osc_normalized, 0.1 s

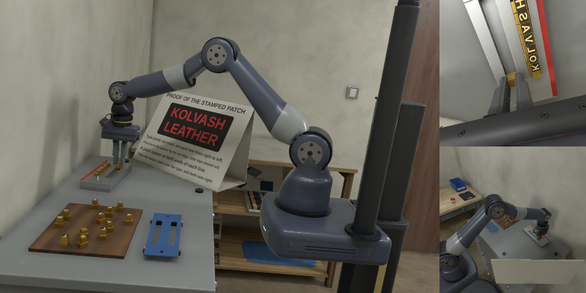R 639 -177 999, 1 0 -100, 100 -9 1, 11. Base. Camera 377 1059 1379, -5 -97 -23, -99 2 11

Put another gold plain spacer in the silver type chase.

[-0.001, -0.003, -0.018, 0.000, 0.000, 0.000, 0.87, 0.000, 0.000, 0.000]
